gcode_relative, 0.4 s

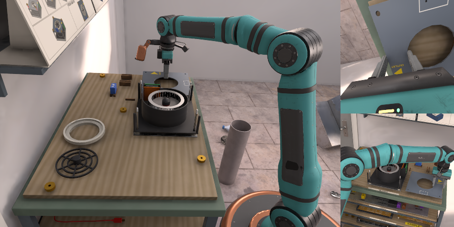R 605 -518 45, -1 0 -100, -13 99 0, 53. Camera 528 585 560, 3 -83 -56, -99 -8 7

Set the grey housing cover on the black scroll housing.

G91 G1 X-7.9 Y32.1 Z81.9 A-0.2 B0.0 C-0.5 S43.5
